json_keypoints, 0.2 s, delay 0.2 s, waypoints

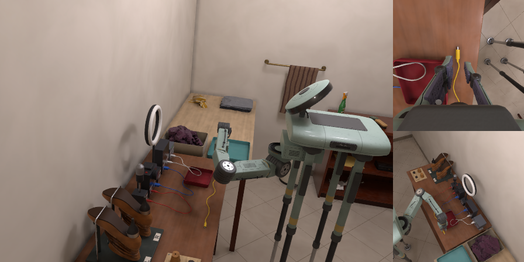R 550 -142 885, 0 -9 -100, -100 1 0, 24. Base. Camera 466 1672 1921, 12 -90 -42, -98 -17 8
{"arm": {"points": [550.7, -131.7, 1004.3, 572.4, -142.4, 884.8, 528.5, -141.8, 884.8]}, "base": [0.0, 0.0, 0.000]}

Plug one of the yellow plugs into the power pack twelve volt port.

{"arm": {"points": [551.6, -131.2, 967.6, 570.6, -141.7, 848.0, 531.7, -141.2, 848.1]}, "base": [0.0, 0.2, 0.000]}
